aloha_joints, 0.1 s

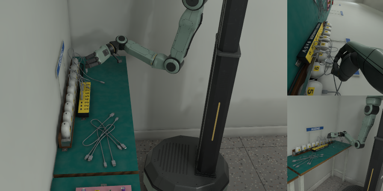R joints 15 6 100 72 -70 -129, 659 68 140, 87 23 -45, -11 95 28, 0, tips 22 47 129, 26 64 131, 8 54 76, -13 51 68. Torso joints 655. Base. Camera 91 1732 1114, 11 -82 -56, -99 -16 4
[0.256, 0.101, 1.743, 1.255, -1.215, -2.244, 0.00, 0.022, 0.047, 0.129, 0.026, 0.064, 0.131, 0.008, 0.054, 0.076, -0.013, 0.051, 0.068, 0.655, 0.000, 0.000, 0.000]

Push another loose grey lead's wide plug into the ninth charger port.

[0.247, 0.129, 1.672, 1.332, -1.237, -2.487, 0.00, 0.023, 0.056, 0.124, 0.027, 0.056, 0.126, 0.008, 0.054, 0.077, -0.013, 0.051, 0.067, 0.655, 0.000, 0.000, 0.000]
